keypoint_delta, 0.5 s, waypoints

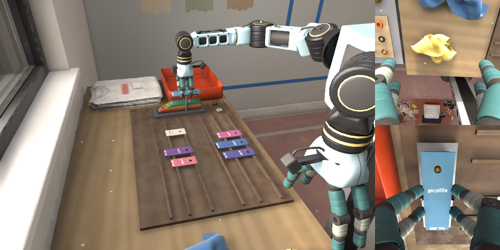R -16 526 1094, 0 100 0, 23 0 -97, 35, tips 19 -25 130, 19 26 131, -19 25 131, -19 -26 131. L 216 362 313, 0 100 0, -25 0 97, 112, tips 19 66 131, 19 -66 131, -19 -66 131, -19 66 131. Base. Camera 1434, -1 54 84, 100 1 0

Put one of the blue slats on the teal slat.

R500536500503500485497500515t500507498i500489497m500487497r500512497 L500500500500500499500501499 B500500500
